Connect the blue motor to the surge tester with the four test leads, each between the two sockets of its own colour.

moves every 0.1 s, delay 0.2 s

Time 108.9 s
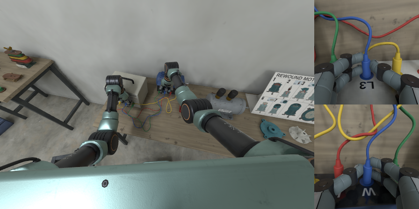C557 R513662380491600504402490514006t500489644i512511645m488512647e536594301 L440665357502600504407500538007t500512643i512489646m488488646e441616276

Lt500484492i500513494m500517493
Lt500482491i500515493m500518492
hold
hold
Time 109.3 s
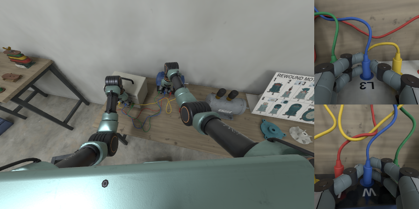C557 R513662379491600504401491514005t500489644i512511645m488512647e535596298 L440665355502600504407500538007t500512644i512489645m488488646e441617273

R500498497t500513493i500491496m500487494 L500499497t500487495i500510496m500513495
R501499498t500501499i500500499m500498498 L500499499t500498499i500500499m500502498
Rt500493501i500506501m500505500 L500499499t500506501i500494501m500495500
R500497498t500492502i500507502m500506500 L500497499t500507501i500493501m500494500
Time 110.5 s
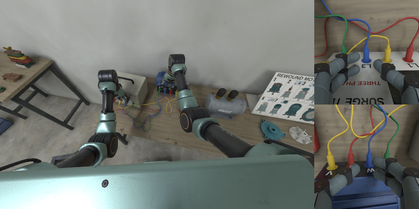C557 R517645376488599510402486516021t500481645i512518647m488519646e535602294 L439650354504599512406500535021t500519645i512481647m488482646e440618273

R528466476511505506500i500509500m500509500 L493477483517497494500m500491500
R524471478509504505500 L495482485515497495500
R516480485506503503500 L497490489511498497500
R508490494503502502500 L499496495506499498500
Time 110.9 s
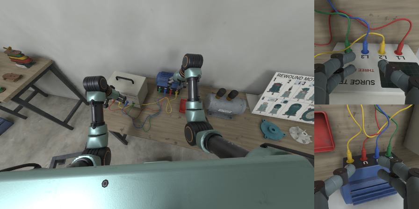C557 R528631367481595525405475520037t500472646i512526647m488526647e541613283 L437640348511593534405500531037t500528645i512473647m488473646e434624260

hold
hold
R500499499
hold
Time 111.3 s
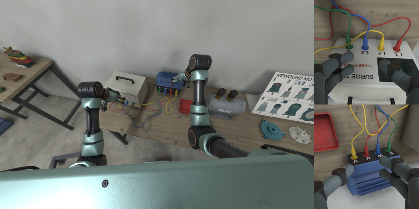C557 R530628365479593529406472521040t500471645i512528647m488528647e545616280 L436639347513590541404500529040t500529645i512472647m488472646e430626254

hold
hold
L500499498
hold
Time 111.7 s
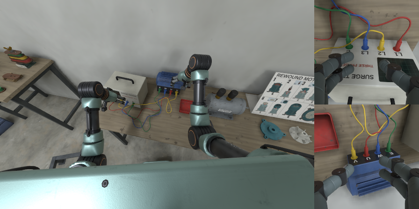C557 R530627364479593529406472521040t500471645i512528647m488528647e545616280 L436639347513590541404500530040t500529645i512472647m488472646e430626254

R500498499
hold
hold
hold
hold
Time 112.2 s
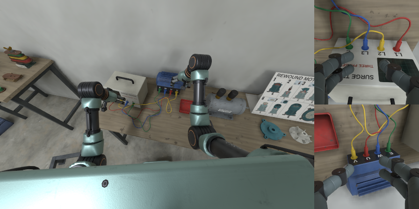C557 R530627364479593529406472521040t500471645i512528647m488528647e544616280 L436638346513590541404500530040t500529645i512472647m488472646e430626254

hold
hold
hold
hold
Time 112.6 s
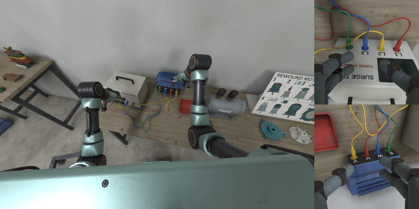C557 R530627364479593529406472521040t500471645i512528647m488528647e544616280 L436639346513590541404500530040t500529645i512472647m488472646e430626254

hold
hold
hold
hold
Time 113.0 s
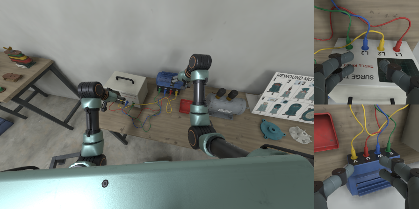C557 R530627364479593529406472521040t500471645i512528647m488528647e544616280 L436639346513590541404500530040t500529645i512472647m488472646e430626254

done
